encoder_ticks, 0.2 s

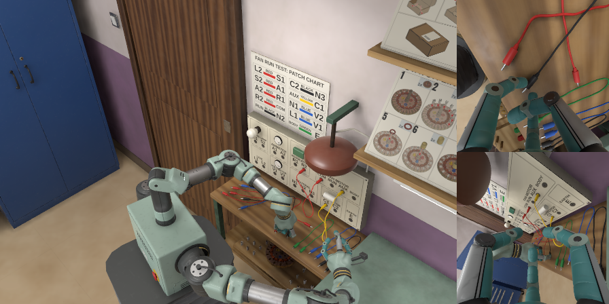R joints 103 57 -143 94 -105 -56 39, 579 -235 209, 55 84 0, 0 0 -100, 39, tips 0 -28 146, 24 14 146, -24 14 147. L joints 84 10 -103 86 -139 95 78, 552 19 29, 24 11 -96, 87 41 27, 28, tips 0 -28 102, 17 -9 147, -17 -9 147. Torso joints 349. Base. Camera -249 -1027 1551, 36 69 -63, 86 -51 -7
3218,2700,424,3122,857,1413,2496,39,0,-28,146,24,14,146,-24,14,147,3008,2161,876,3030,468,3126,2931,28,0,-28,102,17,-9,147,-17,-9,147,349,0,0,2048

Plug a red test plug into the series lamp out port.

3218,2701,424,3122,857,1413,2496,40,0,-28,146,24,14,146,-24,13,146,3047,2167,888,3048,492,3154,2918,28,0,-28,102,17,-9,147,-17,-10,146,349,0,0,2048
